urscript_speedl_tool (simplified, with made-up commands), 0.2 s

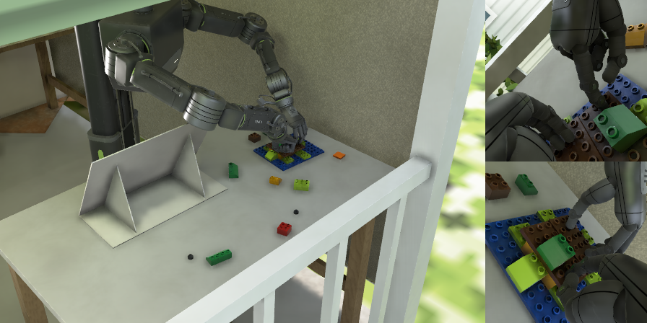R 121 1034 1614, -5 100 -7, 57 9 82, 0, tips 28 65 79, 23 92 102, 5 34 54, -8 32 50, -18 31 46. L 165 1027 1719, -1 100 1, -62 -1 79, 36, tips 13 -14 104, 17 -62 105, 4 -63 104, -11 -64 102, -23 -66 91. Base. Camera 1077, 0 55 84, 100 0 0

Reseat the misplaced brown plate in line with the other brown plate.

right: speedl(in_tool([0.002, -0.001, -0.001, 0.00, 0.00, 0.00]), a=5)
right: rq_move(255)
right: set_thumb([0.000, 0.000, 0.000])
right: set_index([0.000, 0.000, 0.000])
right: set_middle([0.000, 0.000, 0.000])
right: set_ring([0.000, 0.000, 0.000])
right: set_little([0.000, 0.000, 0.000])
left: speedl(in_tool([-0.001, 0.001, 0.017, 0.00, 0.00, 0.00]), a=5)
left: rq_move(140)
left: set_thumb([0.000, 0.000, 0.000])
left: set_index([0.000, 0.000, 0.000])
left: set_middle([0.000, 0.000, 0.000])
left: set_ring([0.000, 0.000, 0.000])
left: set_little([0.000, 0.000, 0.000])
set_base([0.000, 0.000, 0.00])
